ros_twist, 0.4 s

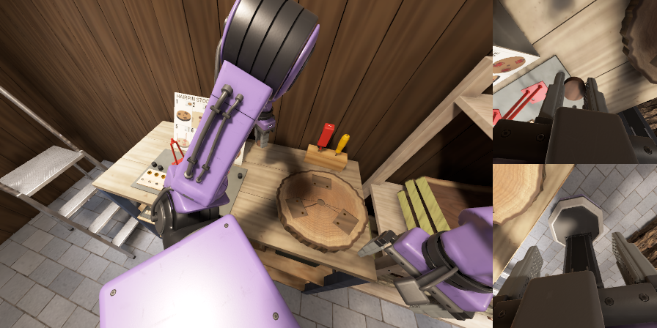R 356 -44 277, 0 0 -100, 0 -100 0, 94. L 414 467 217, 3 -1 -100, -3 -100 1, 28. Base. Head 58 49. Camera 92 66 664, 35 56 -75, 85 -53 0

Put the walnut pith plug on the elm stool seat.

right_twist: {linear: {x: 0.000, y: 0.000, z: 0.000}, angular: {x: 0.00, y: 0.00, z: 0.00}}
right_gripper: {position: 0.094}
left_twist: {linear: {x: 0.112, y: -0.252, z: -0.094}, angular: {x: -0.02, y: -0.03, z: -0.74}}
left_gripper: {position: 0.000}
cmd_vel: {linear: {x: 0.000, y: 0.000}, angular: {z: 0.000}}
head: {pan: 0.00, tilt: 0.00}
